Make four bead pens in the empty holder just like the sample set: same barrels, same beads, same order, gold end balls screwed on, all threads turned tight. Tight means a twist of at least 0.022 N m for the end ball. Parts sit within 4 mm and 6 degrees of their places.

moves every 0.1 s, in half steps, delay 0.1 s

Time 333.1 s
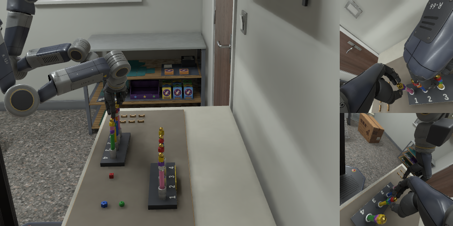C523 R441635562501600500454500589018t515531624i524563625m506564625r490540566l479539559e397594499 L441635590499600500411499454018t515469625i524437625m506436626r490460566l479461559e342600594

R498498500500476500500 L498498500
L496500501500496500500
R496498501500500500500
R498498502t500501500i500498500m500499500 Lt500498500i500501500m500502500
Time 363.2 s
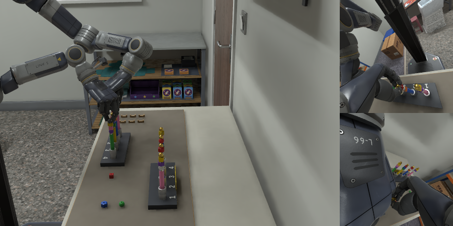C523 R441634549500600500584500445004t515536624i524555626m507554625r490543556l478542551e346603538 L441634577500600500589500546004t515464624i524446625m506444625r490457556l478458551e410584635

R496500499500476500500t500499500i500501500m500501500 L498500500500476500500t500501500i500499500m500499500
R496502499500460500500t500498500i500503500m500503500 L498500500500460500500t500502500i500497500m500497500
R498502500500446500500t500497500i500504500m500505500e494512444 L498500500500448500500t500503500i500496500m500496500
R500498500502438500500t500495499i500507499m500508500r500499501l500499501e476498487 L498498500500438500500t500505500i500492500m500494500r500501501l500501501
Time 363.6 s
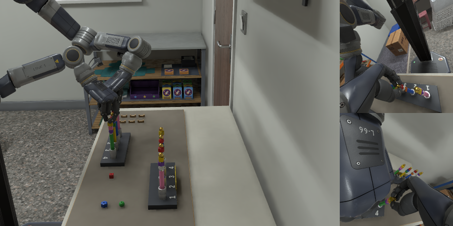C523 R441635548499600499594500466009t515533624i524558626m507556625r490543556l478542551e345605527 L441635577500600500576500565009t515466625i524444625m506441625r490457556l478458551e404589639

R498496500502432500500t500495500m500507501r500499502 L496498501500430500500t500504500m500496500r500501502l500500503
R496498499500420498500t500499500i499504500r500498506l501498505 L496500501500420498500t500502500r500501505l500501504e424542516
R496500499500410498500i499501500r500499504l500499504 L498500500500410498500i499498500r500501504l501502506
R498498498500404500500r500498507l501499506 L498498498500404500500r500501506
